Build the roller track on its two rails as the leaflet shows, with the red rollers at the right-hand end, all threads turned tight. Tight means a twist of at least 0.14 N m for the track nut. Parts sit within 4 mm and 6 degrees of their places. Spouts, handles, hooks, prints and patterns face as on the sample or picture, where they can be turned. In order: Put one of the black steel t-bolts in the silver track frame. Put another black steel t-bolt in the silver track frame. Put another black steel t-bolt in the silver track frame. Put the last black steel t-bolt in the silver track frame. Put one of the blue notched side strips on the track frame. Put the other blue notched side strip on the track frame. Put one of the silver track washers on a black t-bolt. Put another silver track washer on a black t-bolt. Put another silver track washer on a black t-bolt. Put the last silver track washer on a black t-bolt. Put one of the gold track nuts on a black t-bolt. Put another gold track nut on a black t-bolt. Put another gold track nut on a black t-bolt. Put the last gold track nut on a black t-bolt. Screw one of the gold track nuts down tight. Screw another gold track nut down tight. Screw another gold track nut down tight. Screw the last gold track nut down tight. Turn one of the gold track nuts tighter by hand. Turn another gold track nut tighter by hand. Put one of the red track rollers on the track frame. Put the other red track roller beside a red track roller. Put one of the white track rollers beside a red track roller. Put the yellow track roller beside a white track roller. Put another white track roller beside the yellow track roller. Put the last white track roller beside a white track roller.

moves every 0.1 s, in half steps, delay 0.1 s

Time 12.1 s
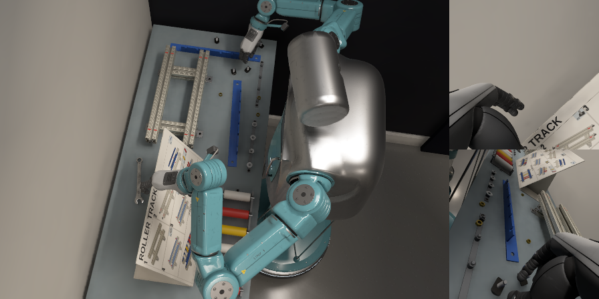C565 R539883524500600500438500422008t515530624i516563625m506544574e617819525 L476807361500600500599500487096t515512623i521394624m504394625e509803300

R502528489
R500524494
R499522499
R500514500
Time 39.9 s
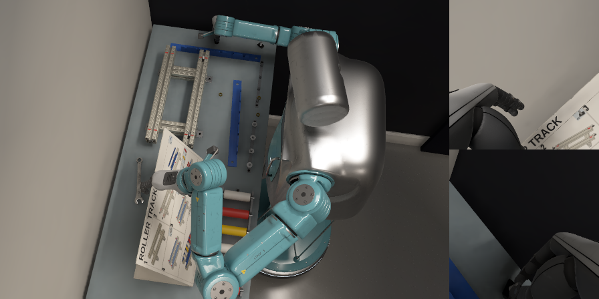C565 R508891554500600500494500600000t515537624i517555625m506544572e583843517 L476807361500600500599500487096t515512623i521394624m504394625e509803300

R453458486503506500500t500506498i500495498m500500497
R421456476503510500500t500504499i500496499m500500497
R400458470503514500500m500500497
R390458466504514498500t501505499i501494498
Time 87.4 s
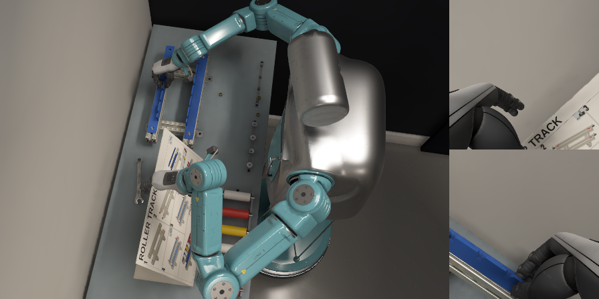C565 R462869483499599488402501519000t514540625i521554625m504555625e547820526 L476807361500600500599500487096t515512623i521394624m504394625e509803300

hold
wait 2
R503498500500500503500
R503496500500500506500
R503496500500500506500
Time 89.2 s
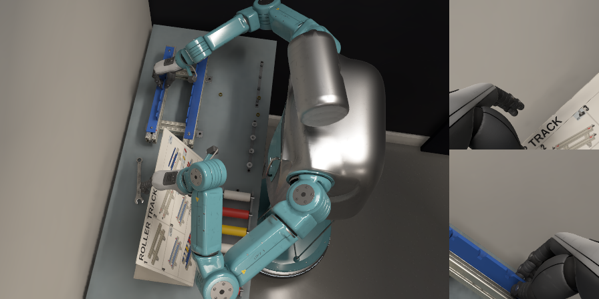C565 R462869483491599487402494517000t515541625i521554625m504555625e550820527 L476807361500600500599500487096t515512623i521394624m504394625e509803300

R500500503499500499500
hold
R500500500
hold
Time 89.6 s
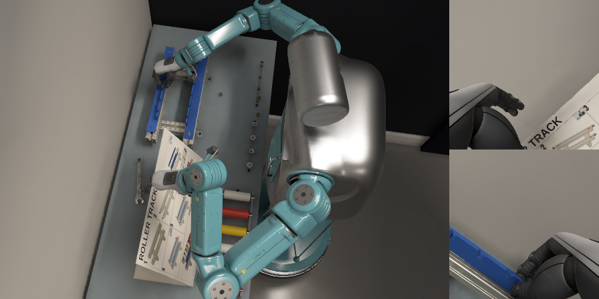C565 R462869483492599486402494517000t515541625i521554625m504555625e550820527 L476807361500600500599500487096t515512623i521394624m504394625e509803300

hold
R500504500500500503500
R503508500502500504500
R503512500502500504500
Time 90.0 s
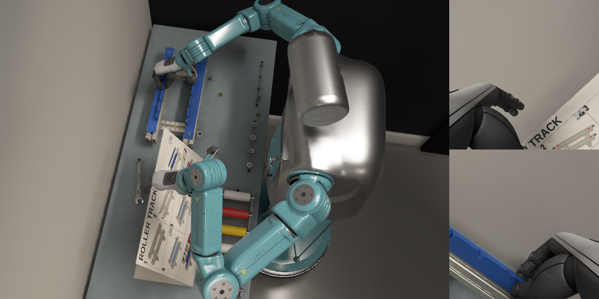C565 R462870483491599486402494517000t515541625i521554625m504555625e551821527 L476807361500600500599500487096t515512623i521394624m504394625e509803300

R503510500502498504500
R501506499
hold
hold
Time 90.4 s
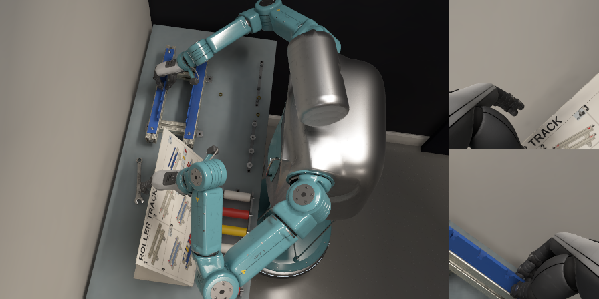C565 R462872483489599487402491516000t515541625i521554625m504555625e552822527 L476807361500600500599500487096t515512623i521394624m504394625e509803300

hold
R500500500t501507498i500495498m500497499
Rt501500500i500499500m500499500
Rt500499500i500501500m500501500
Rt500499500i500502500m500502500
Rt500498500i500502500m500503500
Rt500498500i500503500m500503500
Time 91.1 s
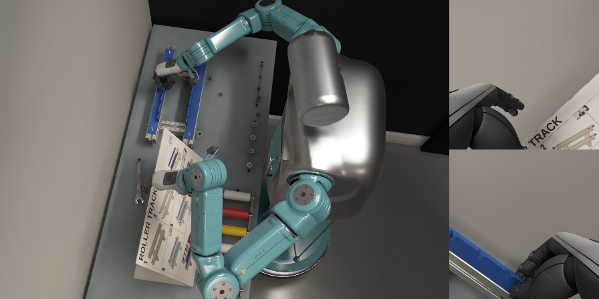C565 R462872483489599487402491516003t515538625i521556626m504557626e552822527 L476807361500600500599500487096t515512623i521394624m504394625e509803300

Rt500491500i500508500m500508500
Rt500490500i500508500m500508500
Rm500505500
hold
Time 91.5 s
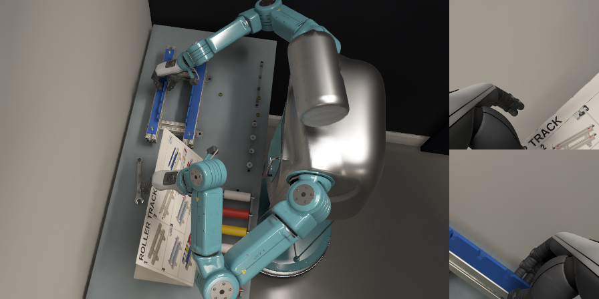C565 R462872483489599487402491516019t515530625i521564626m504565626e552822527 L476807361500600500599500487096t515512623i521394624m504394625e509803300

hold
hold
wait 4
R500482500
R500464500
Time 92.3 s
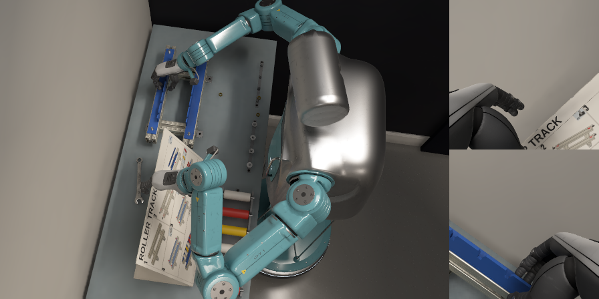C565 R462872483489599487402491516023t515528625i521565626m504566626e552822527 L476807361500600500599500487096t515512623i521394624m504394625e509803300

R500448500
R500442500e492472512
R500448500
R500462500
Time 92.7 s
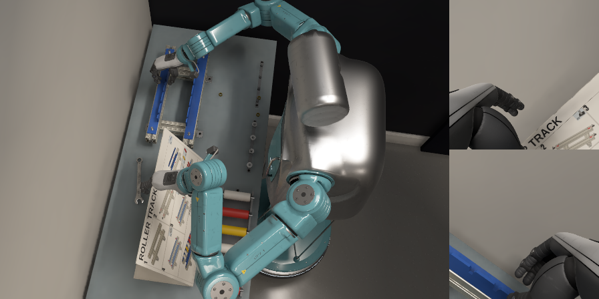C565 R462861483489599488402491516023t515528625i521565626m504566626e551818529 L476807361500600500599500487096t515512623i521394624m504394625e509803300

R500480500
hold
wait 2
Rt500496500i499506501m500497497
Rt500484502i498519502m501485485
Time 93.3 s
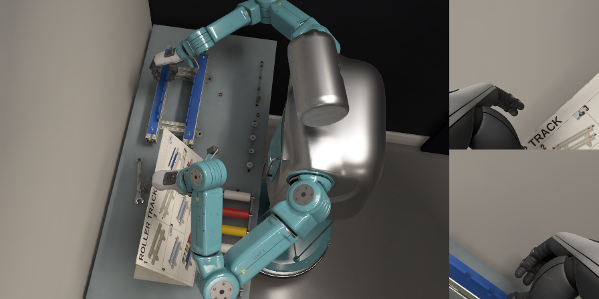C565 R462857483489599487402491516023t515528625i521565626m504566626e550816530 L476807361500600500599500487096t515512623i521394624m504394625e509803301

Rt500471501i496529501m502479468
Rt501469499i495532497m502483457
Rt501475496i496522496m501492469
Rm501500483
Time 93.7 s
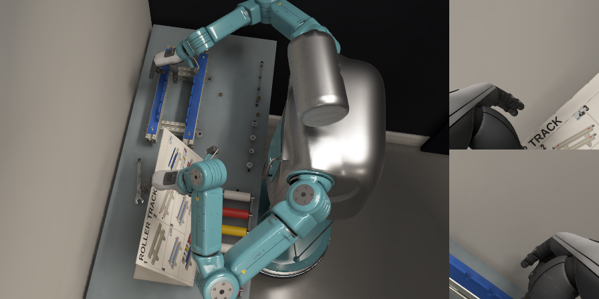C565 R462857483489599487402491516046t514507627i518590628m505546601e550816530 L476807361500600500599500487096t515512623i521394624m504394625e509803301

Rm500501493
hold
hold
hold
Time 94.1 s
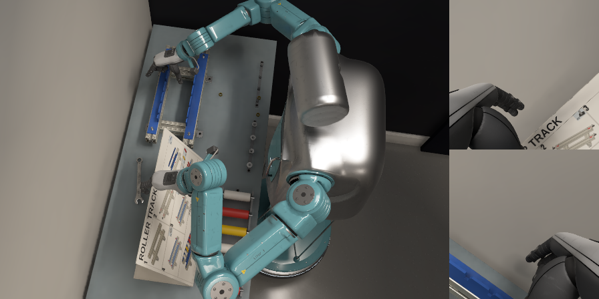C565 R462857483489599487402491516071t515488623i515604624m506544575e550816530 L476807361500600500599500487096t515512623i521394624m504394625e509803301

hold
R519502491501484499500t500506502i500497501
R537506480503468497500t500512501i500492501
R554508474504456498500t500515501i500487501
R563512468504448498500t500511498
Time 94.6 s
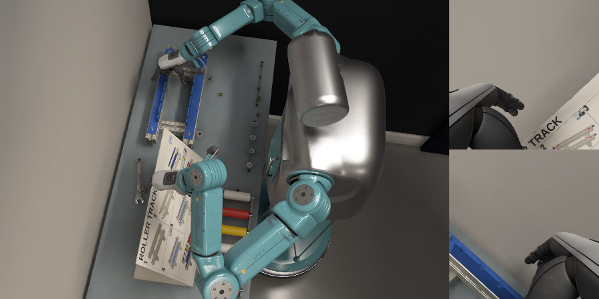C565 R467858480492599487400492501059t516497625i515597626m506544575e553814531 L476807361500600500599500487096t515512623i521394624m504394625e509803301

R567512466503444497500t500508494i500495498
R567512466503444497500t500510487i500494490
R567512466503444500500t500511484i500489483
R568512465503444500500t501510488i501490484
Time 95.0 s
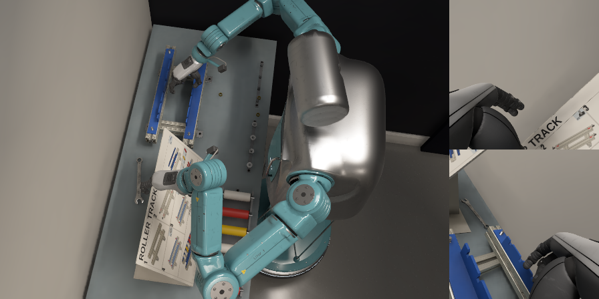C565 R482860473498599488408493461038t516511616i515585621m506544575e560810536 L476807361500600500599500487096t515512623i521394624m504394625e509803300

R568514465504444498500t501511493i501491490
R567520466504444498500t501507498i501494498
R565526465504444501500t499502499i500497499m500500499
R568532465504444501500t500499500i500498500m500499500
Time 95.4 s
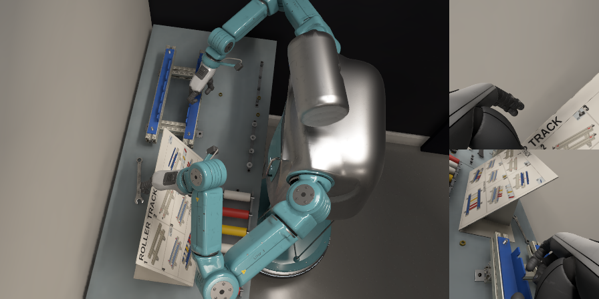C565 R495863467501600491428495431022t517522607i516574608m506544575e563808537 L476807361500600500599500487096t515512623i521394624m504394625e509803300

R568534465504444501500t500501500i500496500
R568536465504442501500e491510495
R568538465504442501500t500502500i500499500
R568538465503444503500t500503499i500497499m500501499
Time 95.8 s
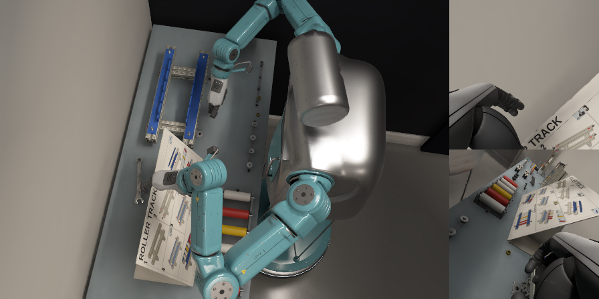C565 R512872459503600496467497406019t517523607i517570608m506543575e563810537 L476807361500600500599500487096t515512623i521394624m504394625e509803300

R568540465503444503500t500501500i500499500m500501500
R568538465503444503500i500498500
R568538465503444503500t501500500i500501500
R565538468502446504500
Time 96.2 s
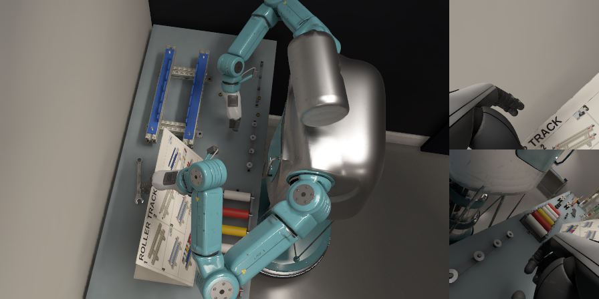C565 R526880452502600499508499400017t517524606i517568608m506544574e560815534 L476807361500600500599500487096t515512623i521394624m504394625e509803300

R556534472500456503500
R543526480501466501500
R524514489501480501500
R507506496
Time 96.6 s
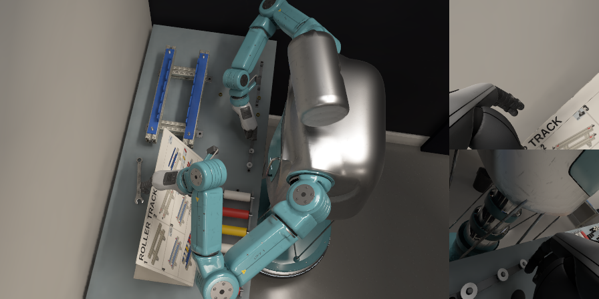C565 R537886447500600500538500407017t518525606i517570608m506544574e557821530 L476807361500600500599500487096t515512623i521394624m504394625e509803300

hold
hold
R513514495
R525528491
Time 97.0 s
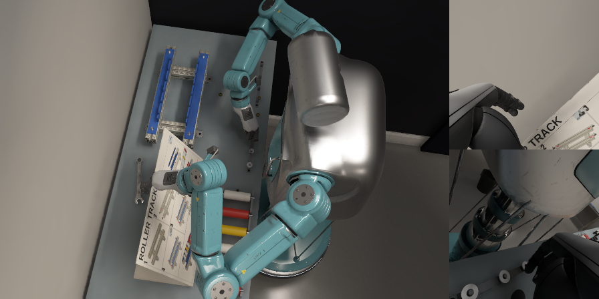C565 R538887447499600500539500408017t518525606i517570608m506544574e557822529 L476807361500600500599500487096t515512623i521394624m504394625e509803300

R525532491
R514530494
R506528497
R503526500
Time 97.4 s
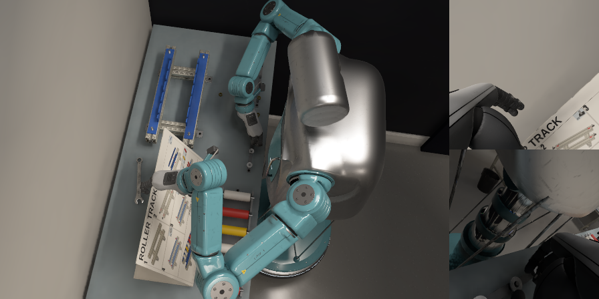C565 R542894445500600500539500408017t518525606i517570608m506544574e558825528 L476807361500600500599500487096t515512623i521394624m504394625e509803300

hold
R500504500
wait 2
R500500500t500505500i500495500
hold
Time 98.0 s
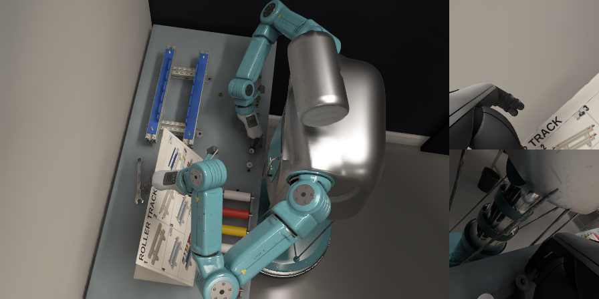C565 R542896445500600500539500408017t518525606i517570608m506544574e559827527 L476807361500600500599500487096t515512623i521394624m504394625e509803300

Ri501495500
Ri501495500
Rt500501500i501495500
Rt500501500i500495500
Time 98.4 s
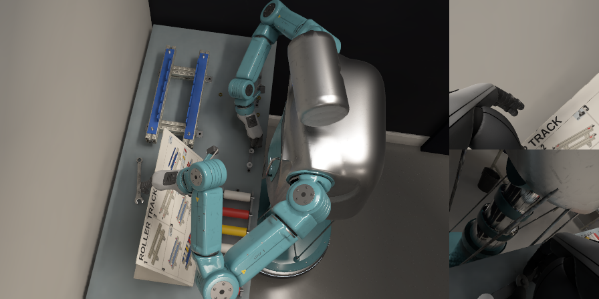C565 R542896445500600500539500408009t518529606i518564608m506544574e559827527 L476807361500600500599500487096t515512623i521394624m504394625e509803300

Rt500503500i500495500
Rt500499500i500499500
Rt500501499i500498498m500500498
Rt500502499i500497498m500500497
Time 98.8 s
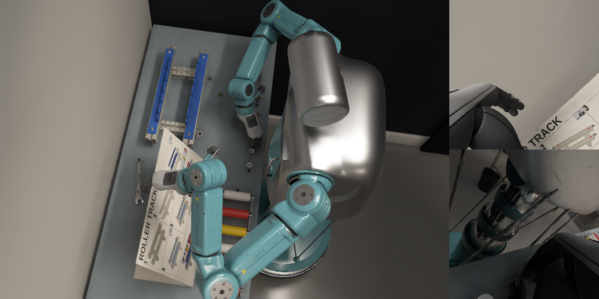C565 R542896445500600500539500408007t517530606i518560608m506544574e559827527 L476807361500600500599500487096t515512623i521394624m504394625e509803300

R500500500t501504499i501496498m500500497
R500496500m500500497
R500490500t500502499m500500497
R500486500m500500497
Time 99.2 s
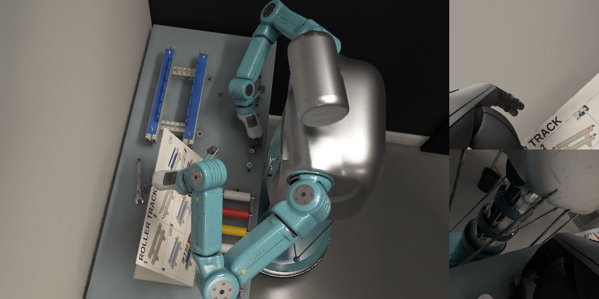C565 R542896445500600500539500408005t518531606i518560607m506544571e559826527 L476807361500600500599500487096t515512623i521394624m504394625e509803300

R495476506499504499500i500497499m500500497
R485462516499510499500
R465456538500522500500m500500497
R443458564500538500500
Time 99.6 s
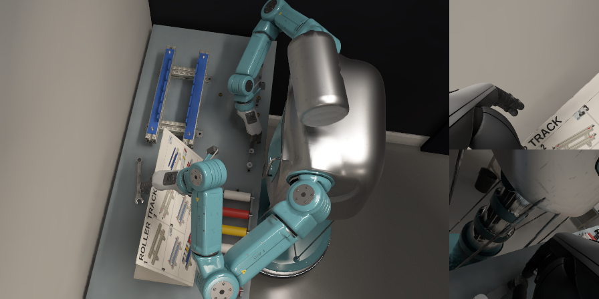C565 R541891446500600500536500407005t518532606i518560608m506544567e559823529 L476807361500600500599500487096t515512623i521394624m504394625e509803300

R428458583500550500500
R421460591500554500500
R417460592500554500500
R417460592500554500500
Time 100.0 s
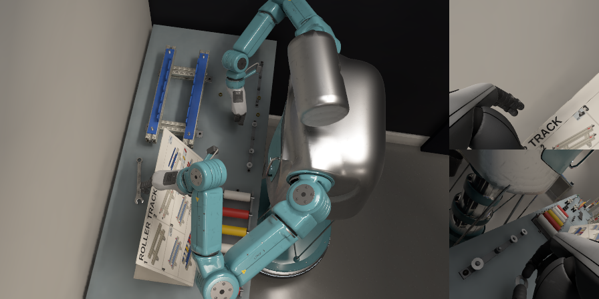C565 R526882462500600500503500400005t518532606i518560608m506544565e567811537 L476807361500600500599500487096t515512623i521394624m504394625e509803300

R420460592500554500500
R420458592500554500500
R420458592500554500500
R420460592501554501500e502476504
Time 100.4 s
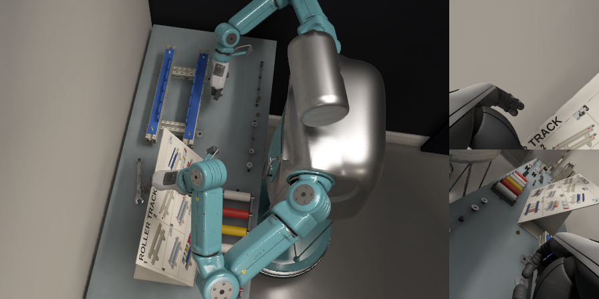C565 R509873482500600499464499407005t518532606i518560608m506544565e572803541 L476807361500600500599500487096t515512623i521394624m504394625e509803300

R419464594503554500500e494480503
R419472594500554500500
R416484594500556500500
R414494595501558501500
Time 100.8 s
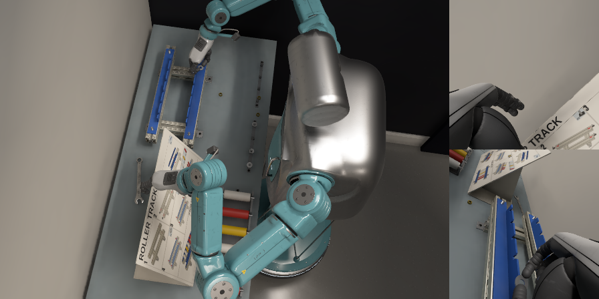C565 R491865502500600499430500429005t518532606i518560608m506544565e572799541 L476807361500600500599500487096t515512623i521394624m504394625e509803300

R417506595501556501500
R423520589501552501500
R433526575503544500500
R450526554503532500500
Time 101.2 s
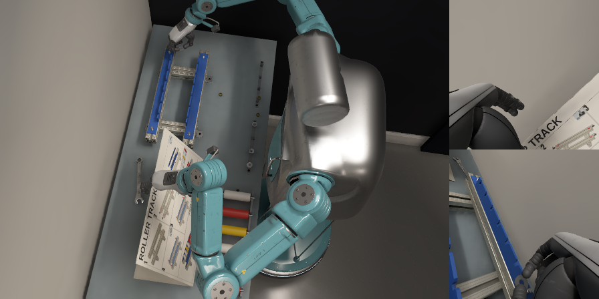C565 R473866521500600499407500463005t518532606i518560608m506544565e564803539 L476807361500600500599500487096t515512623i521394624m504394625e509803300

R470520532501520501500
R488512513
hold
hold
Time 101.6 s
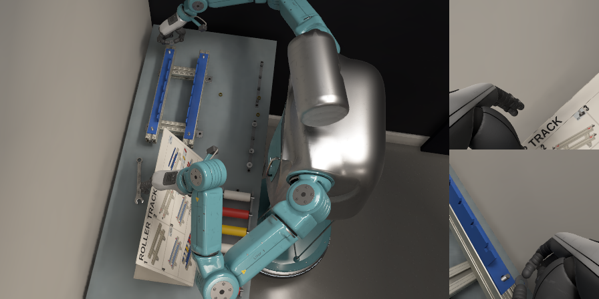C565 R466870529500600499402500479005t518532606i518560608m506544565e559806537 L476807361500600500599500487096t515512623i521394624m504394625e509803300

hold
R494506489
R488512481
R487516479
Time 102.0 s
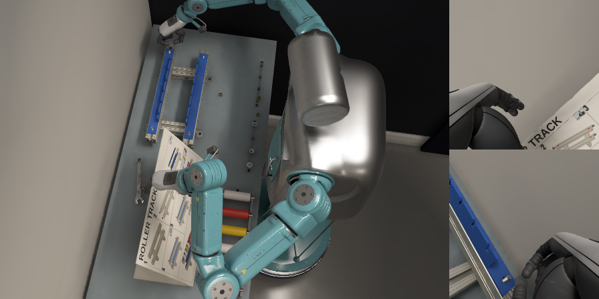C565 R465871528500600499402500478005t518532606i518560608m506544565e558806536 L476807361500600500599500487096t515512623i521394624m504394625e509803300

R491518486
R496520493
R500520497
R501514499
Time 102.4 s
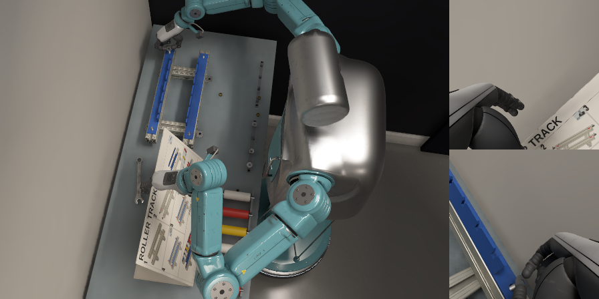C565 R463874525500600499402500478005t518532606i518560608m506544565e556808535 L476807361500600500599500487096t515512623i521394624m504394625e509803300

R500508500
hold
R500502500
R500502500
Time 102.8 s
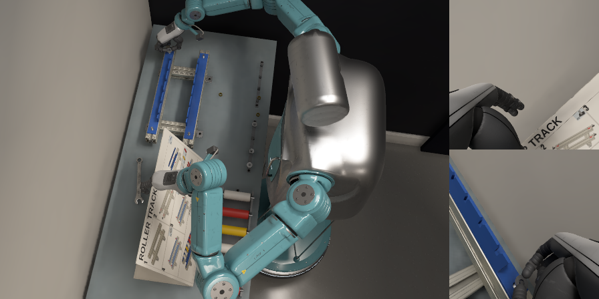C565 R463876525500600500402500478005t518532606i518560608m506544565e556809534 L476807361500600500599500487096t515512623i521394624m504394625e509803300

hold
hold
R500502500
hold
hold
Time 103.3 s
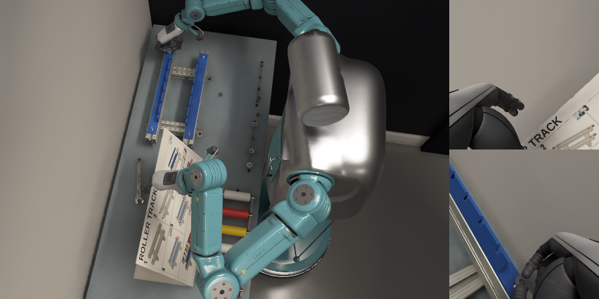C565 R463876525500600500402500478005t518532606i518560608m506544565e555809534 L476807361500600500599500487096t515512623i521394624m504394625e509803300

hold
R500504500
R500508500
R500508500
R500506500
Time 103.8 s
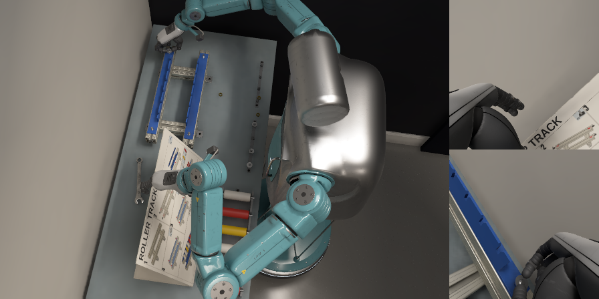C565 R463877525500600500402500478005t518532606i518560608m506544565e555810534 L476807361500600500599500487096t515512623i521394624m504394625e509803300

hold
hold
hold
Rt499501499i500498499
Rt501500500i500499500
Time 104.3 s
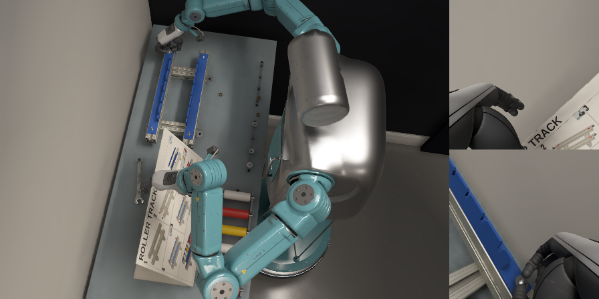C565 R463878525500600499402500478005t518532606i518560608m506544565e555810534 L476807361500600500599500487096t515512623i521394624m504394625e509803300

Rt500499500i500501500
Rt500498500i500502500
Rt500497501i500503500
Rt500496500i500503500
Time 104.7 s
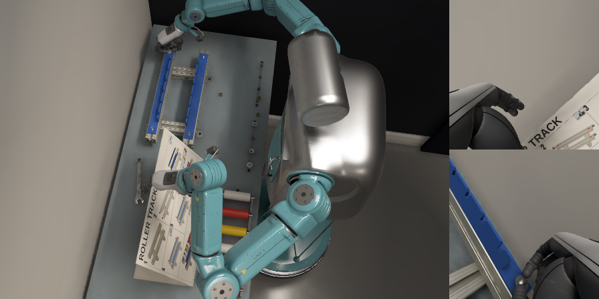C565 R463878525500600499402500478006t518531606i518561608m506544565e555810534 L476807361500600500599500487096t515512623i521394624m504394625e509803300

Rt499494500i499507500m500500504
Rt499496500m500500506
Rt499498500m500500506
Rm500500505
